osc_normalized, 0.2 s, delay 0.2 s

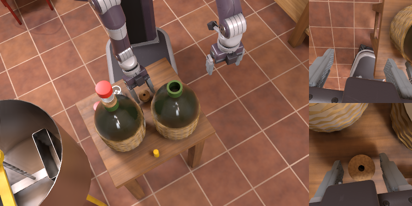R 445 -4 38, 44 21 -87, 43 -90 0, 68. L 498 293 255, 0 0 -100, 17 -99 0, 94. Base. Camera 1042 23 1219, -42 1 -91, 17 98 -7

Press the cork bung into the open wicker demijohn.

[-0.001, -0.001, 0.023, 0.000, 0.000, 0.000, 0.26, 0.000, 0.000, 0.000, 0.000, 0.000, 0.000, -1.00, 0.000, 0.000, 0.000]
